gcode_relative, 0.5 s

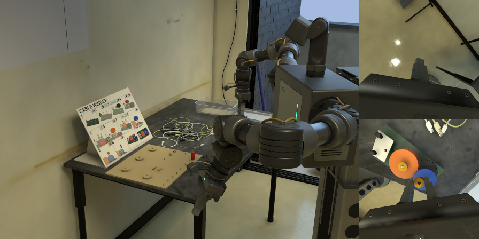R 106 -751 143, 3 1 -100, 6 -100 -1, 27. L 507 290 202, 42 0 -91, 0 -100 0, 0. Base. Camera 699 1454 925, -11 -93 -34, -99 12 0

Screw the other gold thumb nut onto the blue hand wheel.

T1 G91 G1 X-15.3 Y-9.4 Z-12.8 A-0.1 B1.0 C-0.3 S0.2
